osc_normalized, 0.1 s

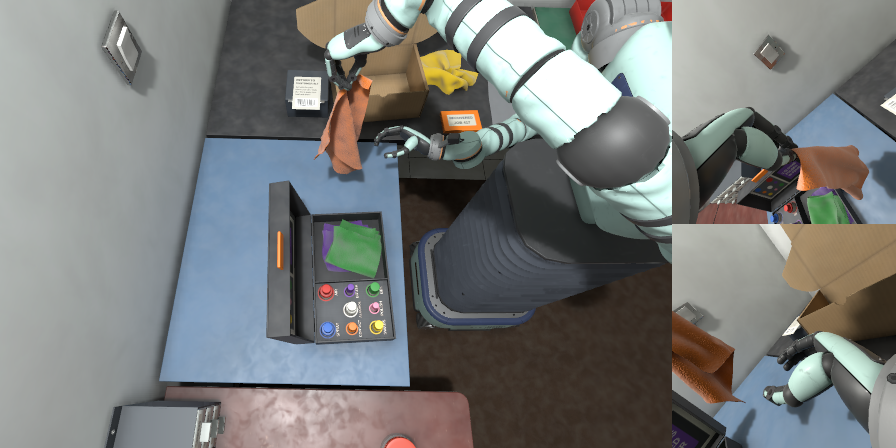R 465 -139 120, 90 43 -7, 42 -90 -9, 35, tips 13 16 104, 18 63 105, 4 63 105. L 573 -80 398, 0 0 -100, -100 -8 0, 0, tips 12 -34 104, 19 -41 105, 4 -34 103. Base. Camera 601 379 870, -2 -39 -92, -100 1 2

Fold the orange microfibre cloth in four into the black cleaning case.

[0.051, 0.040, -0.012, 0.027, -0.010, 0.034, 0.15, 0.000, 0.000, 0.000, 0.000, 0.000, 0.000, 0.000, 0.000, 0.000, 0.000, 0.000, 0.000, 0.000, 0.000, 0.000, 0.99, 0.000, 0.000, 0.000, 0.000, 0.000, 0.000, 0.000, 0.000, 0.000, 0.000, 0.000, 0.000]
